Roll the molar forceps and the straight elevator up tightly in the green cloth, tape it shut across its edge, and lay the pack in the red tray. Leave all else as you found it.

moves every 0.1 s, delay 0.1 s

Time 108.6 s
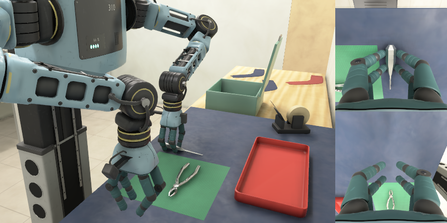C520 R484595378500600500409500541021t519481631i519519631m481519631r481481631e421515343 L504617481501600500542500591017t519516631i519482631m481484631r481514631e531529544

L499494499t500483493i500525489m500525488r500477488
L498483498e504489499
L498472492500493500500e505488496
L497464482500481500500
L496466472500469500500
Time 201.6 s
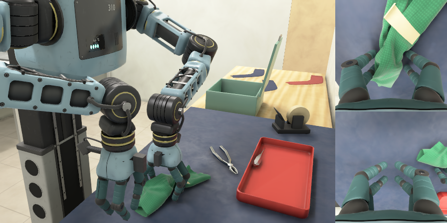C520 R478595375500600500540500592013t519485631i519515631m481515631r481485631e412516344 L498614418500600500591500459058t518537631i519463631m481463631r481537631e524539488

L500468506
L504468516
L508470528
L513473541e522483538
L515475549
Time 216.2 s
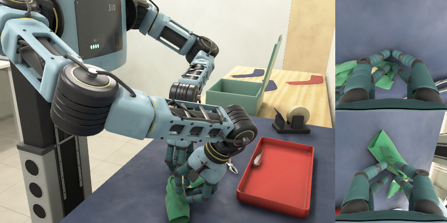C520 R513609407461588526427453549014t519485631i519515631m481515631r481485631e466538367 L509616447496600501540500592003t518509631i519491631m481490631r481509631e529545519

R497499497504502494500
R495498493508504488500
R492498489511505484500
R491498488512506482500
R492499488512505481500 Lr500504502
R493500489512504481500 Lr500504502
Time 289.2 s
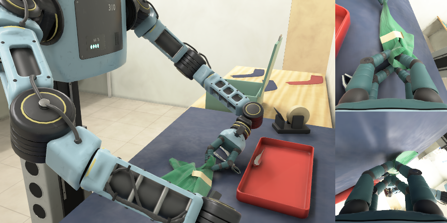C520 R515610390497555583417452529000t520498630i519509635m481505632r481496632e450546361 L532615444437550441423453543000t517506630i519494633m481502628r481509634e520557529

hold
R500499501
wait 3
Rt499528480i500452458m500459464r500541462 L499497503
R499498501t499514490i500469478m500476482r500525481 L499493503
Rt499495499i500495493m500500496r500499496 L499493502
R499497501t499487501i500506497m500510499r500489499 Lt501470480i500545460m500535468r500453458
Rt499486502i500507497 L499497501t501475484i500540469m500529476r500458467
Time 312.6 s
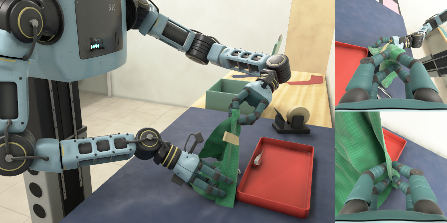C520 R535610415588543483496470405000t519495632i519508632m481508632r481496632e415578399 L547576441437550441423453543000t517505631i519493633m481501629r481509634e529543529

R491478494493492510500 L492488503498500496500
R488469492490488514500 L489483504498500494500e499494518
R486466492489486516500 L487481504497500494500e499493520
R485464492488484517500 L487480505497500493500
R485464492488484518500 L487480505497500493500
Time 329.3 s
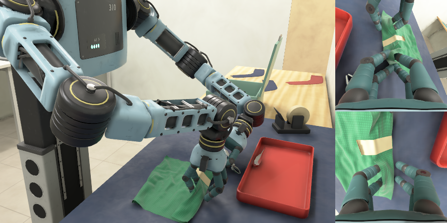C520 R523614415492599509591511460014t518485631i519515631m481515631r481485631e464544370 L533613444437550441423453543000t517504630i519493633m481501629r481509634e521555529

Rt500505500i500495500m500496500r500505500
R499499500i500495500m500496500r500505500
Rt500505500r500505500
Rt500505500i500495500m500496500r500505500
Rt500505500i500495500m500496500r500505500
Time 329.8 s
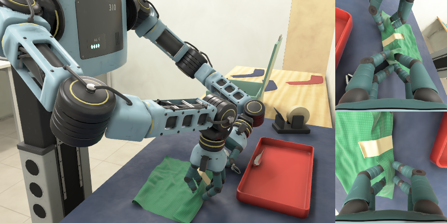C520 R523614415492599509591511460001t518492631i519509631m481510631r481492631e464544370 L533613444437550441423453543000t517504630i519493633m481501629r481509634e521555529

Rt500505500i500495500m500496500r500505500
Rt500506500i500494500m500495500r500505500
Rt500507499i500493499r500506499
Rt500503498i500496498m500493499
Rt500503498m500492499
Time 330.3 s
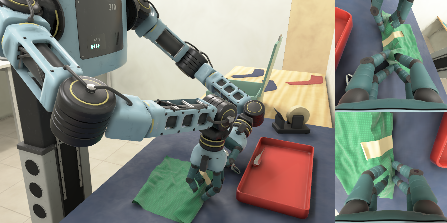C520 R523614415492599509591511460000t518494633i519509633m481509633r481494633e464544370 L533613444437550441423453543000t517504630i519493633m481501629r481509634e521555529

Rt500512495i500484493m500487494r500514493
Rt500524487i500467480m500469480r500532479
Rt500533477i500455462m500457463r500544461
Rt500535473i500452455m500455457r500546455
R499499500i500452456m500456458r500545456
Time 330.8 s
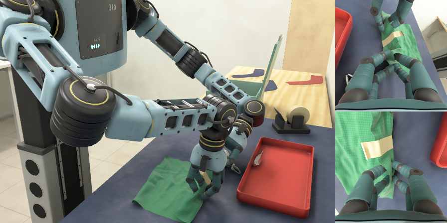C520 R523614415492599509591511460000t518495632i519508633m481507632r481494632e464544370 L533613444437550441423453543000t517504630i519493633m481501629r481509634e521555529

hold
R499498500
hold
R499498500
R499498500
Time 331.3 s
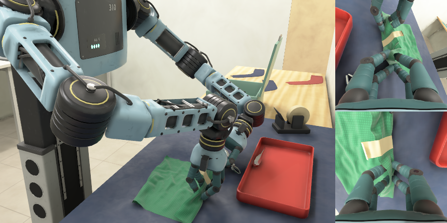C520 R523613415492599509591511460000t518495632i519508633m481507632r481494632e464543370 L533613444437550441423453543000t517504630i519493633m481501629r481509634e521555529

R499498500
Rr500545457
hold
Ri500453456 Lr500469482
Lt501491495i500521487m500511493r500477486
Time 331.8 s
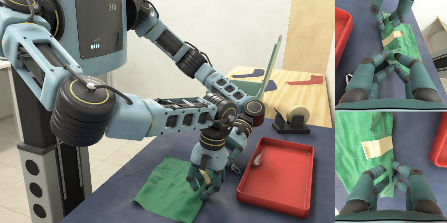C520 R523613415492599509591511460000t518495632i519508633m481507632r481494632e464543370 L533613444437550441423453543000t517504630i519493633m481501629r481509634e521555529

L498498500t501502499i500505495m500496500r500493494
L498497500t501510501i500494498m500486502r500504497
L499497500t501511502i500493498m500485503r500506498
L499497500t502509501i500492499r500506499
L500496501t501503501i500495500m500494501
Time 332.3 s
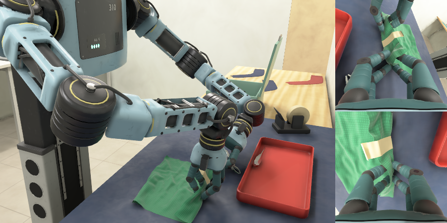C520 R523613415492599509591511460000t518496632i519508633m481507632r481494632e464543370 L533612444437550441423453543010t518514631i519488631m481489631r481513631e521555529

L503493504t501500500i500499500
L507489508
L510485512
L510481515501500497500
L503479516505501489500
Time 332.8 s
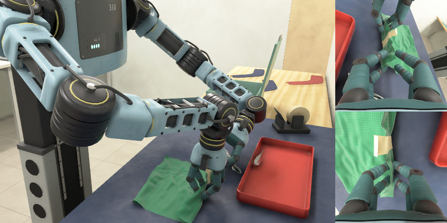C520 R523613415492599509591511460000t518496631i519508633m481507632r481495632e464543370 L536609446437550441423453542014t519515631i519485631m481485632r481515631e522553532

Rt500533475 L494476516509502480500
L485475515512503473500e506471540
L480475514514504470500
L478478510514504469500
L476481505514504470500
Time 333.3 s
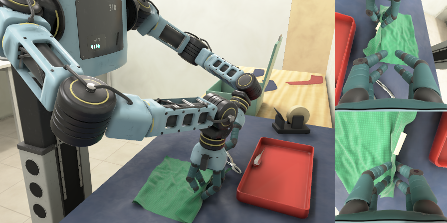C520 R523613415492599509591511460000t518496631i519508633m481508632r481495632e464543370 L533600453455575452412472540014t519515631i519485631m481485632r481515631e524543547

L471488497514503474500
L465495488516503479500
L457506476518502483500
L451515465519501485500
L447521458520501485500
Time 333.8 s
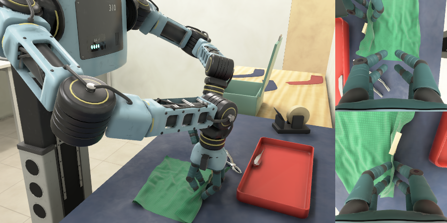C520 R523613415492599509591511460000t518496631i519508633m481507632r481495632e464543370 L521599450480594473409493540014t519515631i519485631m481485632r481515631e527543538

L446523456520501485500
L451521460518501486500
L459517467515501489500
L473510479510501492500
R499499501
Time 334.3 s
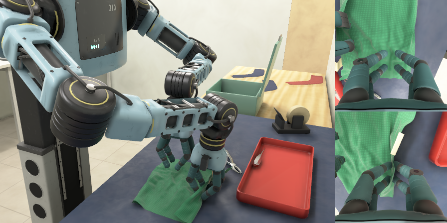C520 R523613414492599509591511460000t518496631i519508633m481507632r481495632e464543370 L502608435498600498408499540014t519515631i519485631m481485632r481515631e525550508

hold
L498500501500500500500
hold
hold
hold
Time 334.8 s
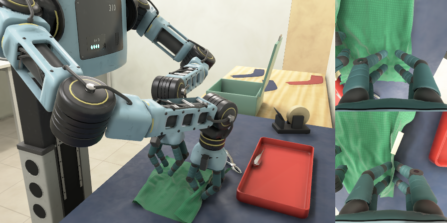C520 R523613415492599509591511460000t518496631i519508633m481507632r481495632e464543369 L500608433500600501409500541014t519515631i519485631m481485632r481515631e524550505

L499508500
L499515501e498502500
L499520501e497503500
L499519501
L500516501
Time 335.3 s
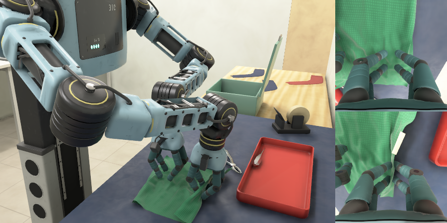C520 R523613414492599509591511460000t518496631i519508633m481507632r481495632e464543370 L500614433500600501409500541014t519515631i519485631m481485632r481515631e523551505

L499513501
R500501501 L496509502
R500503500 L493505503
R501505500 L491503505
R501505499 L490503505i500499500
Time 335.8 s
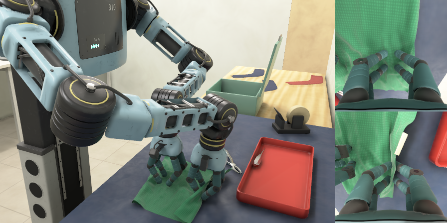C520 R523614415492599509591511460000t518496631i519508633m481507632r481495632e464544370 L499616434500600500409500541013t519514631i519486631m481485631r481515631e522552506

R501505499 L489503506t499501500
R501504500i500453457m500456459r500544458 L489503506
R501503500499500499500t500524483i500462470m500465472r500535471 L491502505t499502501
R502502500498500498500t500504495i500485490m500487491r500511491 Lt500502501
R502501500497500497500t500490500i500505498m500506499r500492499 Li500500501
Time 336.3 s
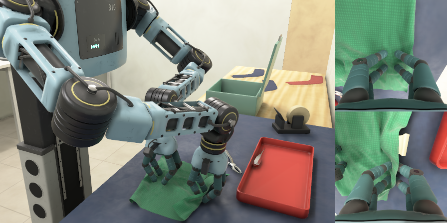C520 R524616414493599508591510460000t518495631i519508632m481508632r481495631e464544371 L496616435501600500409501541013t518514631i519485631m481485631r481515631e522553506

R502500500496500496500t501488500i500508498m500509499r500488499
R501499500496500496500t501487501i500510500m500510500r500487501
R501499500496500496500t500494501i500506501m500507501r500493501 Lt500502501m500501500
R501500500496500497500t500499500m500502500e503496500
R502500499496500497500r500501500
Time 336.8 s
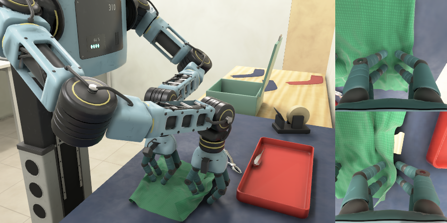C520 R525616414498600503592503460018t519482631i519516631m481517631r481483631e464544371 L496616435500600500409500541014t518515631i519485631m481485631r481515631e522553506

R504500497 Lt501502501
R506500493498500498500t500501500 Lt501503501
R505500488
R503500483 L499503501
R498499479
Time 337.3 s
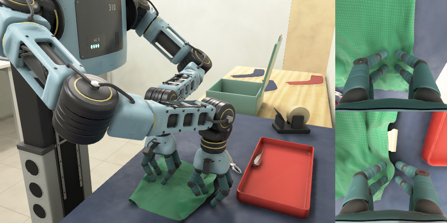C520 R527616411500600500592500460017t519484631i519517631m481516631r481484631e465543370 L496616435500600500409500541014t519515631i519485631m481485631r481515631e522553506

R494499477 Lm500499499
R490499476
R489500476 Lt500502500m500499500
R489500476 Li500499500
R489500476
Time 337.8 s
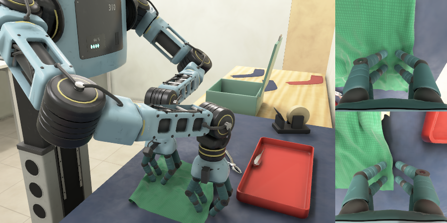C520 R524616401500600500592500460017t519484631i519517631m481516631r481484631e459542364 L496616435500600500409500541014t519516631i519485631m481485631r481515631e522553507

R489499476
R489498476
R489493477 Lt500498500i500504499m500504499r500496499
R490487480 Lt500494498i500511496m500511496r500489496
R488478484 Lt500489496i500517493m500516493r500484493
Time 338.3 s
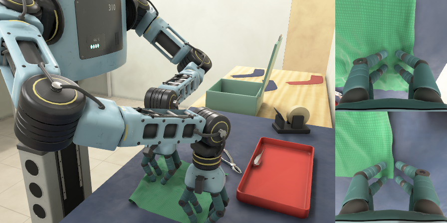C520 R520614391500600500592500460017t519484631i519517631m481516631r481484631e453540359 L495617435500600500409500541009t519513630i519489630m481488630r481511630e522554506

R486470488e487483484 Lt500492497i500512495m500512495r500488495
R484466491 Lt500498500i500503500m500505499r500495499
R483467495 Lt500501501i500499501m500502500r500498500
R487476497 Li500498501m500501500r500499500
Lt500502501i500498501m500500501r500500501
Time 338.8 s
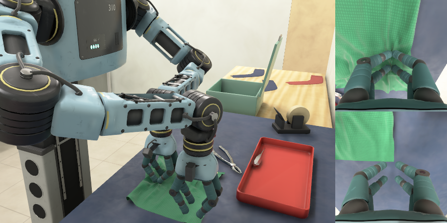C520 R514603387501600500592500460017t519484631i519517631m481516631r481484631e447534353 L495617435500600500409500541000t519509629i519494628m481492629r481508629e522554506

Li500497502m500499501r500501501
Lt500503502i500497502m500498501r500502501
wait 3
Li500498501
R500500502
Lm500498501
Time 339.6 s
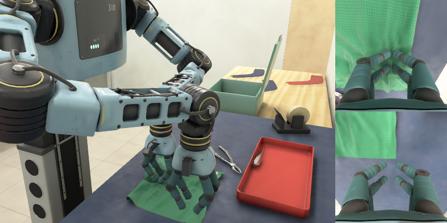C520 R513601387500600500592500460017t519484631i519517631m481516631r481484631e447533352 L495617435500600500409500541001t519509630i519492630m481491630r481509630e522554506

Li500497501r500502501
hold
hold
R487494503t500497500i500503499m500503500r500497500 L499500501
R473489506 L500498501t500504501i500496501m500496501r500504501
R456482510i500502500 L500497501t500506501i500494501m500495501r500506501
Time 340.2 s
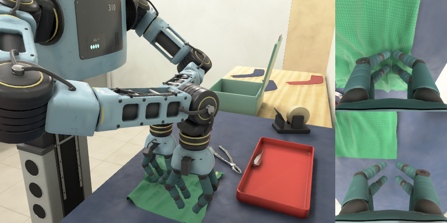C520 R511600388500600500592500460020t519482631i519518631m481518631r481482631e445533351 L496617435500600500409500541004t519511630i519490630m481489630r481510630e522554506

R447479512 L499494501i500494501m500495501
R447480512 L500487503
R455483510 L503479506r500502500
R470489507 L512468514
L521460522i500499500m500499500e518480523
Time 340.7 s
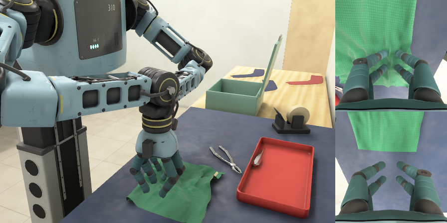C520 R492593392501600500592499460022t519481631i519519631m481519631r481481631e432529346 L497611437500600500409500541015t519516631i519485631m481485631r481516631e524552508

L531459533
L539463540
R499499502 L544467545
L545470545
L540473541
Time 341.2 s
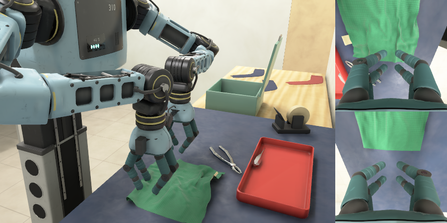C520 R491593392500600500592500460022t519481631i519519631m481519631r481481631e431529346 L512596451500600500409500541016t519516631i519484631m481484631r481516631e530542525

L533478534
L522485522
hold
hold
hold
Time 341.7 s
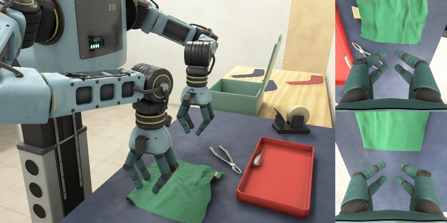C520 R491593392500600500592500460022t519481631i519519631m481519631r481481631e431529346 L521590460500600500409500541016t519516631i519484631m481484631r481516631e531537535

hold
L499500501
R496500494 L504503503500496500500t500512500i500488500m500488500r500512500
R491502483 L513508507500489500500t500524500i500476500m500476500r500524500
R484504468500501500500 L525515511500479500500t500524500i500476500m500476500r500524500
R478505455 L536521514500471500500
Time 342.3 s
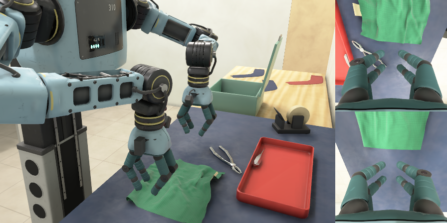C520 R490593389500600500592500460022t519481631i519519631m481519631r481481631e426527345 L523592461500600501406500535046t519532631i519470632m481470632r481530632e530538537

R475505451 L543525517500465500500
R477504455499501500500 L546527519500462499500e495501513
R483503467 L544526518500464499500
R490502481 L538522516500469499500
L527516512500478499500
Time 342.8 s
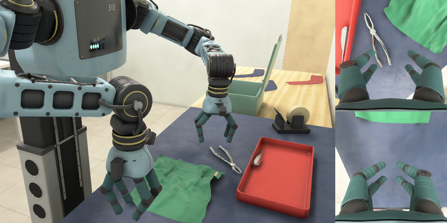C520 R482595372500600500591500458022t519481631i519519631m481519631r481481631e412521344 L540602467499600501401499488067t519542631i519458631m481459631r481542631e528539542

L516509507
hold
hold
hold
L499499501
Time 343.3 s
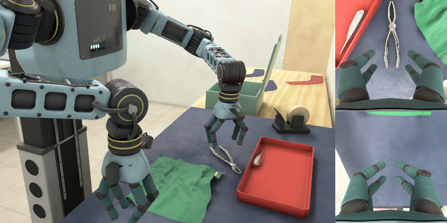C520 R481595371500600500591500458022t519481631i519519631m481519631r481481631e412521344 L545605469500600501404500474068t519542631i519458631m481458631r481542631e528539542

L499501501
L498509502500499500500
L497518502
L497524502500498500500
L498525502
L499523501
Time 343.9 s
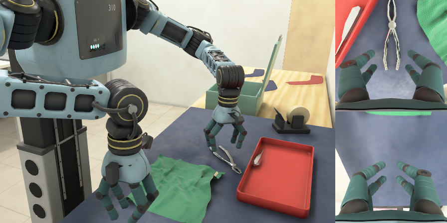C520 R481595371500600500591500458022t519481631i519519631m481519631r481481631e412521344 L545610469500600501404500472068t519542631i519458631m481458631r481542631e527542542

L499520501
L499513501
hold
hold
hold
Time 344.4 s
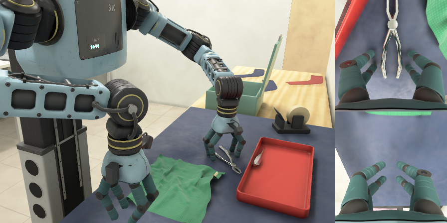C520 R481595371500600500591500458022t519481631i519519631m481519631r481481631e412521344 L545617469500600501404500472068t519542631i519458631m481458631r481542631e526543541

Lt500495500i500505500m500505500r500495500
hold
Lt500495500r500495500
Lt500495500i500505500m500505500r500495500
Lt500495500i500505500m500505500r500495500
Lt500495500i500505500m500505500r500495500
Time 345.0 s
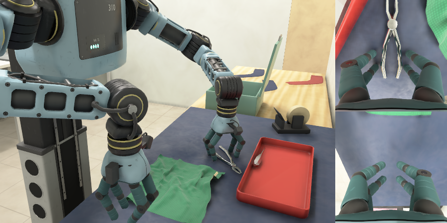C520 R481595371500600500591500458022t519481631i519519631m481519631r481481631e412521344 L545617469500600501404500472058t519536631i519463631m481464631r481536631e526543541

Lt500495500i500505500m500505500r500495500
Lt500495500i500505500m500505500r500495500
Lt500495500i500505500m500501500r500499500
Lt500495500i500505500
Lt500495500i500505500
Lt500495500i500505500
Lt500495500i500505500
Lt500495500i500505500
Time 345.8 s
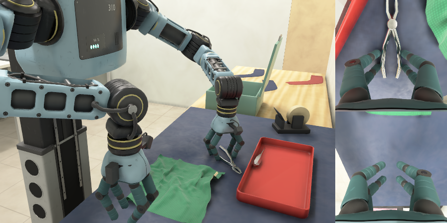C520 R481595371500600500591500458022t519481631i519519631m481519631r481481631e412521344 L545617469500600501404500472039t519526631i519471631m481467631r481533631e526543541

Lt499500500i500505500
Lt500501500i500505500
L499501501500500500500t500496499i500505499m500506499r500495499
L499501501t500489497i500513496m500515497r500485497
Lt500483494i500522492m500524493r500476493
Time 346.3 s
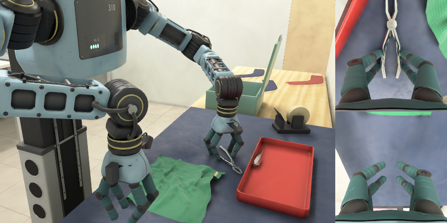C520 R481595371500600500591500458022t519481631i519519631m481519631r481481631e412521344 L545617469500600501404500472033t519524631i519475631m481468631r481531631e526543541

Lt500483494i500524491m500526492r500474492
L499499500t500484495r500475493
L498488500r500476493
L496476497500502500500
L489464488500508500500
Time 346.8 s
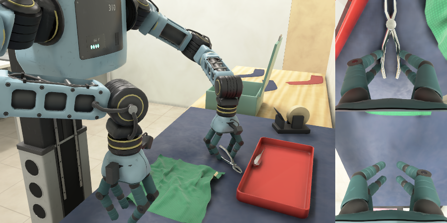C520 R481595371500600500591500458022t519481631i519519631m481519631r481481631e412521344 L545614469500600501404500472031t519523630i519476631m481469631r481530631e526543542

L479460476500516500500e510491486
L468468463500524500500e511496472
L460480453500528500500e510502460
L455491448500530500500e507507451
L453496445500529500500e504508446
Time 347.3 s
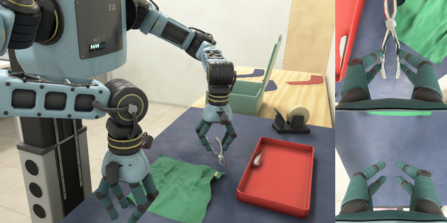C520 R481595371500600500591500458022t519481631i519519631m481519631r481481631e412521344 L533603455501600501400501502031t519523630i519476631m481469631r481530631e530542531

L452500445500529501500
L454502448499529501500
L461507456499525500500
L470511467499519500500
L482509480499511500500
